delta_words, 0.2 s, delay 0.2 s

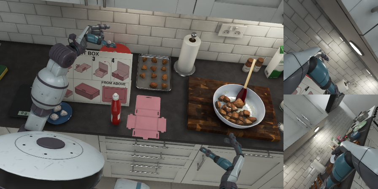R 388 961 491, -42 15 90, 90 -5 43, 112, tips 21 -14 152, 28 129 154, 6 108 152. L -95 813 960, 95 17 25, 26 -5 -96, 85, tips 21 14 152, 22 -129 153, 8 -54 93. Camera 2121, 6 79 61, 100 -7 0

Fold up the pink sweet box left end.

R right 0 close 26t500500500i494500499m503448446 L close 1t500500500i500500500m500500500
